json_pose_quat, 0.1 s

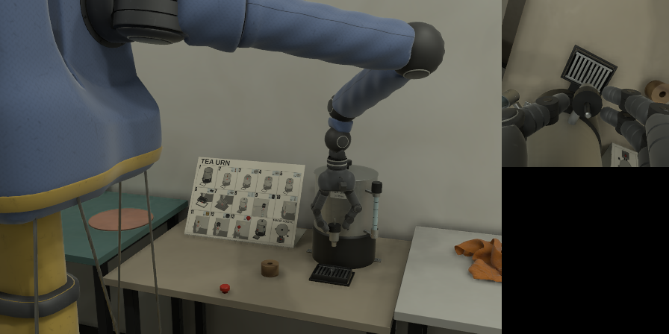R 759 -356 173, 2 0 -100, -52 86 -1, 41, tips 0 -32 176, 15 31 178, -15 31 178. Base. Camera -774 -907 779, 85 47 -26, 48 -88 -1
{"arm": {"position": [0.759, -0.356, 0.173], "rotation": [0.010, -0.269, 0.963, 0.000], "gripper": 0.041, "thumb": [0.000, -0.032, 0.176], "index": [0.015, 0.031, 0.178], "middle": [-0.015, 0.031, 0.178]}, "base": [0.000, 0.000, 0.000]}

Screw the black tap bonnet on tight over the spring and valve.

{"arm": {"position": [0.759, -0.355, 0.174], "rotation": [0.012, -0.444, 0.896, -0.003], "gripper": 0.035, "thumb": [0.000, -0.030, 0.176], "index": [0.015, 0.029, 0.177], "middle": [-0.015, 0.031, 0.177]}}
